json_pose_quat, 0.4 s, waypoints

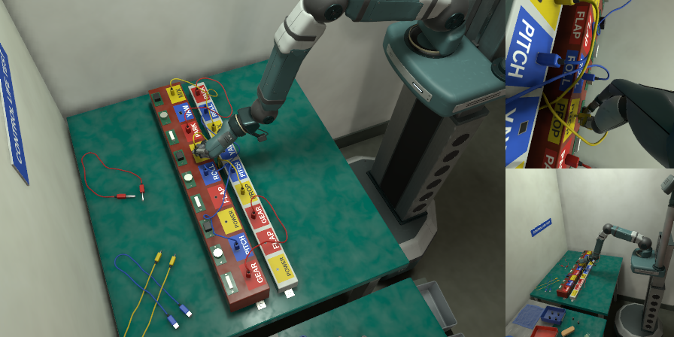R 712 -88 97, 53 -58 -62, 78 63 7, 0, tips 14 37 124, 16 58 127, 7 45 63. Base. Camera 879 729 1226, -21 -51 -83, -92 38 0
{"arm": {"position": [0.712, -0.088, 0.097], "rotation": [0.407, 0.402, 0.805, -0.159], "gripper": 0.000, "thumb": [0.014, 0.037, 0.124], "index": [0.016, 0.058, 0.127], "middle": [0.007, 0.045, 0.063]}, "base": [0.000, 0.000, 0.000]}

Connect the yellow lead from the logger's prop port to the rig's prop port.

{"arm": {"position": [0.708, -0.093, 0.095], "rotation": [0.405, 0.404, 0.804, -0.161], "thumb": [0.017, 0.050, 0.121], "index": [0.018, 0.044, 0.122]}}
